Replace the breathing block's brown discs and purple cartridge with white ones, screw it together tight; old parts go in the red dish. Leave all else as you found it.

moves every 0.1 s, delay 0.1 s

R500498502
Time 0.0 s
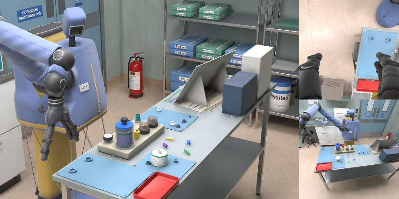C523 R414727662500600500547500588152t500408677i515590678m485590678e337629743

R500497502
R500494501e502499496
R499491501e501495496
R499487502e501491496
R499483502e502488497
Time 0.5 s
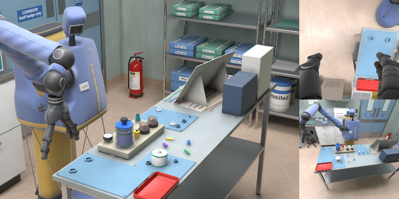C523 R414725661500600500547500588152t500408677i515590678m485590678e337627743

R500479502e502484497
R500476502e503481497
R500473502e503479498
R500472501e504479498
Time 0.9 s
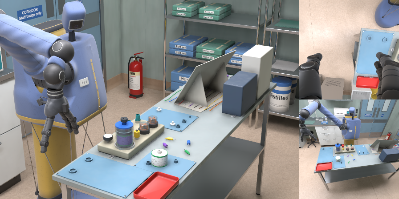C523 R414717662500600500547500588152t500408677i515590678m485590678e337620744

R499474501e503480497
R499477502e502481496
R499476502e502480497
R500475502e503480497
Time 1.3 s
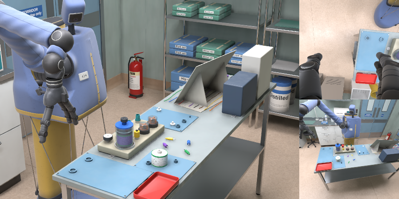C523 R414707662500600500547500588152t500408677i515590678m485590678e337610744

R500477502e502481496
R500477502e502481496
R499476501e502481496
R500476501e502481496
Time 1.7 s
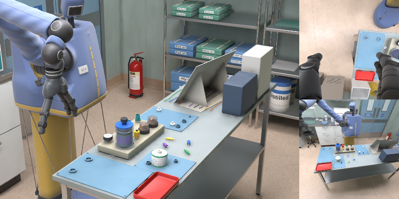C523 R414698662500600500547500588152t500408677i515590678m485590678e337601744

R500476502e502481496
R500475502e503480497
R499476502e502480497
R499476502e502480497
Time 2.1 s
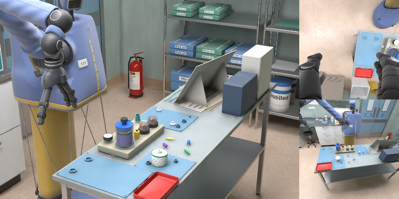C523 R414688662500600500547500588152t500408677i515590678m485590678e338592744

R499477502e502481496
R500477502e502481496
R500476502e503481496
R500476502e503481496
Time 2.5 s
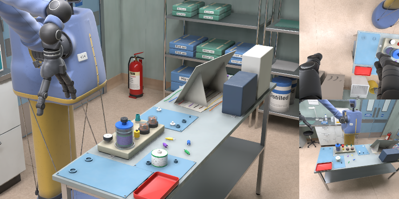C523 R414679662500600500547500588152t500408677i515590678m485590678e337582744

R499476502e503481497
R499478502e502482496
R499477502e502482496
R500476501e503481496
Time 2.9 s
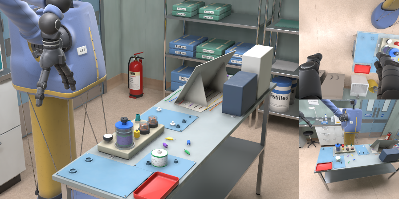C523 R414670662500600500547500588152t500408677i515590678m485590678e337573744

R500476501e503481496
R500477502e503481496
R499477503e502481497
R499476502e502481497
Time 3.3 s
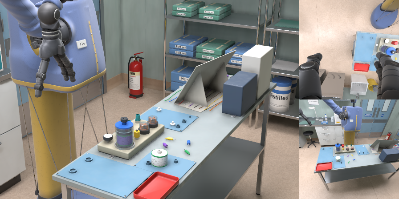C523 R414661661500600500547500588152t500408677i515590678m485590678e337564744

R499477502e502482496
R500477502e503482496
R500478502e503482496
R500478502e503482496
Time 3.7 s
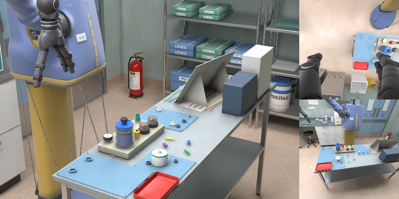C523 R414652662500600500547500588152t500408677i515590678m485590678e337555744

R499479502e502482495
R499482502e501483494
R499486502e501488494
R500490502e502494495
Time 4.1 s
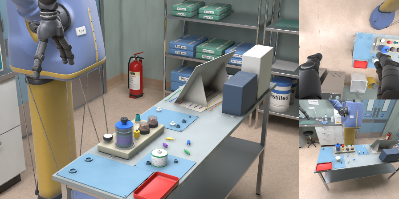C523 R414644662500600500547500588152t500408677i515590678m485590678e337547744

hold
hold
R499497502
hold
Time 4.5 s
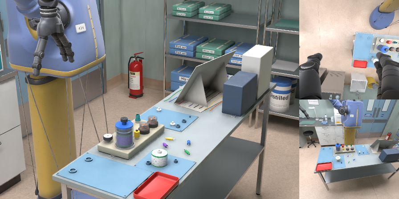C523 R414642662500600500547500588152t500408677i515590678m485590678e337545743

hold
hold
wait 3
R498498501500501499500
R497497501
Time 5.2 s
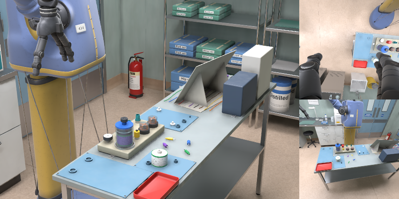C523 R414642661500600500547500588152t500408677i515590678m485590678e337544743

R496497501499501499500
R497497501499502499500
R497497501
R496497500500502499500
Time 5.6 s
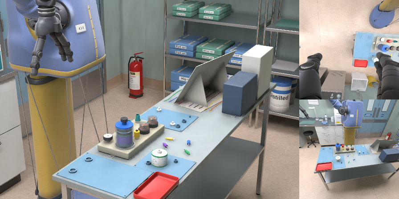C523 R413642661502600499549500587152t500408677i515590678m485590678e334545743

R495497500499502498500
R494497500499503498500
R494497500499503498500
R494498500500503498500
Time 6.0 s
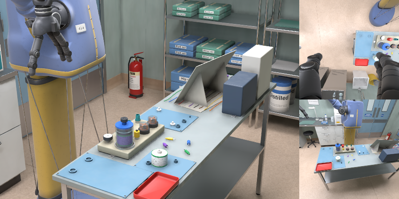C523 R411641660504600498552499586152t500408677i515590678m485590678e331547743

R494498499500503498500
R493498499499504498500
R493497499499504498500
R492497499499504497500
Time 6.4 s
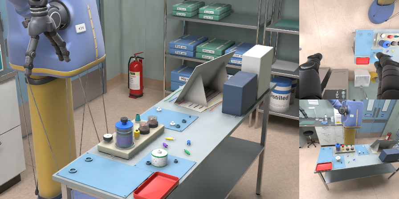C523 R409641659507600498556498583152t500408677i515590678m485590678e327549743

R493498499499504497500e490507498
R493499499500505497500
R493498499500505497500
R492499498500505496500
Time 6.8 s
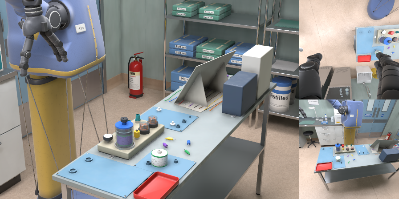C523 R406641658510599497561496579152t500408677i515590678m485590678e321551744

R492499498499505496500
R492499499499505496500
R492499499500506496500
R493499499500506496500
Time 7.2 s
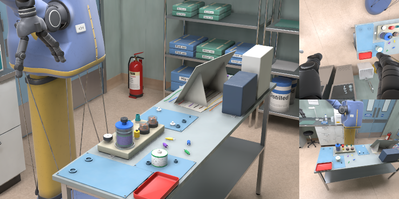C523 R403641656516599495566493575152t500408677i515590678m485590678e314555743

R494500498500506496500
R494501498500506496500
R494501498500506495500
R494501498500506495500
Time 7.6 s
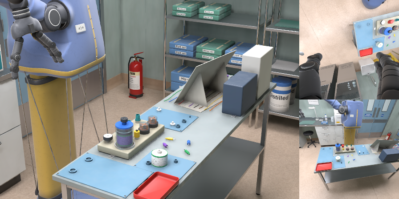C523 R401642654521598494572489569152t500408677i515590678m485590678e308561743

R495501498500506495500
R496501498500506495500
R497502499500506495500
R498502499501507495500
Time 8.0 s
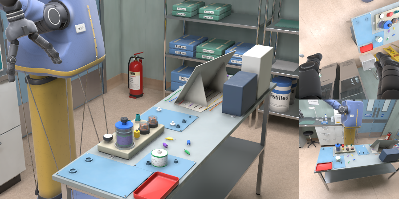C523 R399643653528596492577483562152t500408677i515590678m485590678e300567742

R499502498501507494500
R500503498501506494500
R500502499501506494500
R502502499501506494500
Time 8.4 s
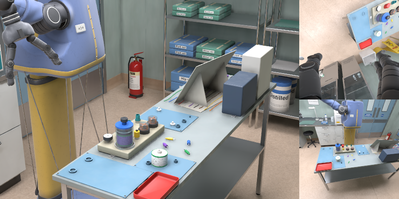C523 R399645651535593491580475554152t500408677i515590678m485590678e294575741

R503503500501506494500e490526492
R505504500502506494500
R508507501503504494500
R511510503503503494500e494529489
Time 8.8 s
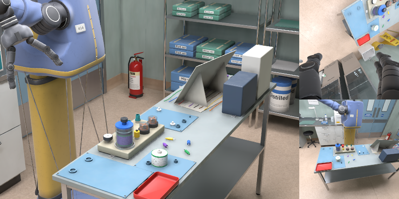C523 R400647650542590490582467546152t500408677i515590678m485590678e289584739

R514513506503501494500e494533488
R518516509503499494500e496534487
R522518511503497494500e500534486
R526520514504495494500e502535485
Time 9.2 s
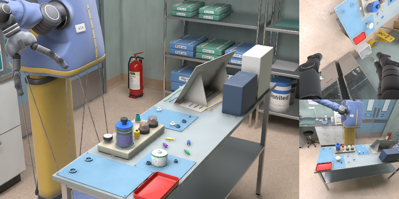C523 R406653651549587493580458543152t500408677i515590678m485590678e287596735

R528519516504494494500e505535484
R531517517503494494500e507534484
R533516518503494494500e509533484
R535514520503494494500e511533484
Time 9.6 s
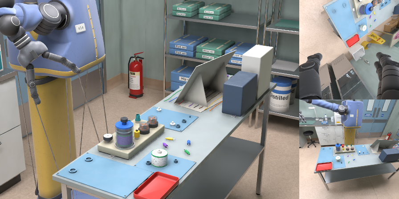C523 R418661657556583501573449546152t500408677i515590678m485590678e289610729

R537511522503493494500e513531484
R539510523503493494500e516529484
R540507524503492494500e518526484
R542505526503492494500e520525484
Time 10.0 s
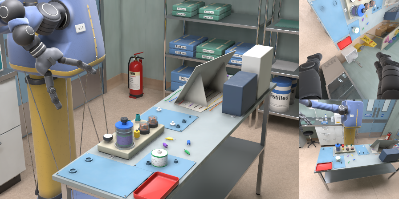C523 R434667666563577511564442550152t500408677i515590678m485590678e294623723

R543502528502492494500e521525484
R543501530502492494500e523524485
R543497531501491494500
R542497533502491495500
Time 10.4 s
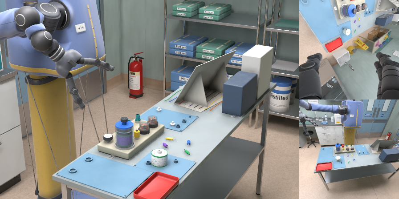C523 R451669677567572520553435555152t500408677i515590678m485590678e303633716

R540495533502492496500
R537496534503493497500
R533496534504494499500e525511489
R529496534505495500500e524507490
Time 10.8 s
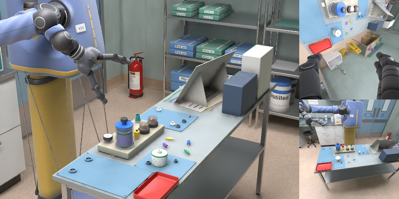C523 R468668690567567530542431559152t500408677i515590678m485590678e314640710

R527496536506495501500e525505490
R526497536506495502500e526504490
R523496534505495503500e526500491
R522494535504495503500e527500491
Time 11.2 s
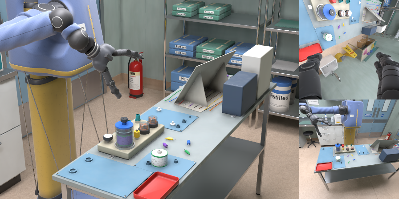C523 R480667704564566540540427556152t500408677i515590678m485590678e325642706

R521493535504495503500e526498493
R520493535504495504500e528496493
R518491535503495504500e527495493
R517491535502495504500e526492494
